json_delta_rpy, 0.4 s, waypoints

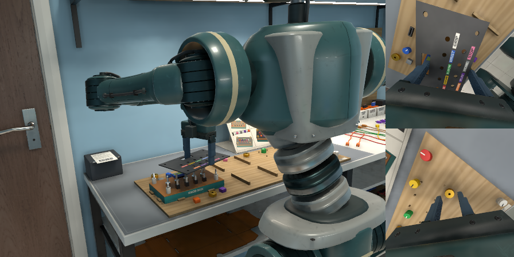R 448 -460 52, 1 0 -100, -68 -73 -1, 38. L 374 67 108, -1 3 -100, -95 -32 0, 93. Base. Camera -488 539 448, 86 -45 -24, -48 -88 -6

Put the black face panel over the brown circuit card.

{"right": {"position": {"x": -0.3, "y": -0.2, "z": 0.7}}, "left": {"position": {"x": -1.1, "y": 43.9, "z": -4.0}, "rotation": {"roll": -2.1, "pitch": 0.4, "yaw": -17.8}, "grip": 0.73}, "base": {"forward": 0.3, "left": 0.0, "turn_left": 0.0}}
